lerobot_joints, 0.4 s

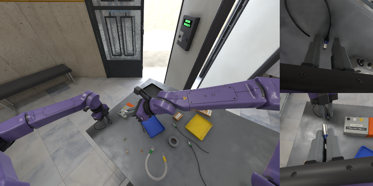R joints 135 36 58 130 96 22 14, 398 55 198, 24 72 -66, 95 -32 0, 9. L joints 87 63 83 111 73 89 91, 451 215 21, -9 -24 -97, 95 -32 -1, 24. Torso joints 722. Base. Head 0 44. Camera 132 0 592, 72 0 -69, 0 -100 0
{"right_j1.pos": 134.9, "right_j2.pos": 35.9, "right_j3.pos": 57.8, "right_j4.pos": 130.0, "right_j5.pos": 95.7, "right_j6.pos": 21.9, "right_j7.pos": 14.1, "right_grip.pos": 9, "left_j1.pos": 87.2, "left_j2.pos": 63.2, "left_j3.pos": 82.6, "left_j4.pos": 110.9, "left_j5.pos": 72.8, "left_j6.pos": 88.6, "left_j7.pos": 90.8, "left_grip.pos": 25, "t1.pos": 722.0, "forward.pos": 0.0, "left.pos": 0.0, "turn_left.pos": 0.0, "pan.pos": 0.1, "tilt.pos": 44.0}

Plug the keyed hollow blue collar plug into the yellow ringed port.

{"right_j1.pos": 134.8, "right_j2.pos": 36.0, "right_j3.pos": 57.9, "right_j4.pos": 130.0, "right_j5.pos": 95.8, "right_j6.pos": 22.0, "right_j7.pos": 13.9, "right_grip.pos": 1, "left_j1.pos": 94.2, "left_j2.pos": 58.8, "left_j3.pos": 84.1, "left_j4.pos": 107.8, "left_j5.pos": 73.9, "left_j6.pos": 99.2, "left_j7.pos": 95.6, "left_grip.pos": 25, "t1.pos": 721.9, "forward.pos": 0.0, "left.pos": 0.0, "turn_left.pos": 0.0, "pan.pos": 0.1, "tilt.pos": 44.0}
